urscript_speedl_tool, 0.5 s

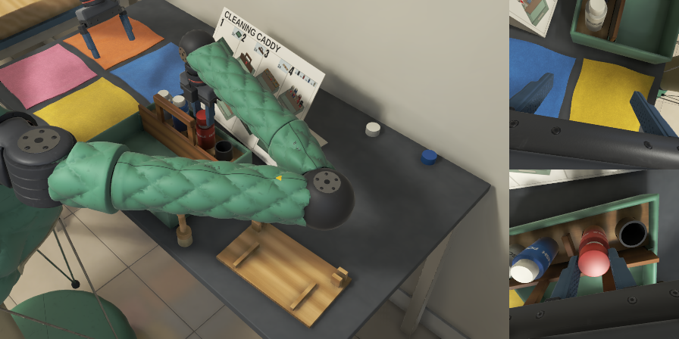R -136 972 1118, 0 100 0, 71 0 -70, 40. L -397 904 1342, 29 92 -28, -68 0 -73, 110. Base. Camera 1929, 0 72 69, 100 0 0

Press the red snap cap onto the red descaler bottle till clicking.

speedl(in_tool([0.001, 0.001, 0.023, 0.00, 0.00, 0.00]), a=5) # right
rq_move(186) # right
speedl(in_tool([0.000, 0.000, 0.000, 0.00, 0.00, 0.00]), a=5) # left
rq_move(0) # left
set_base([0.000, 0.000, 0.000])
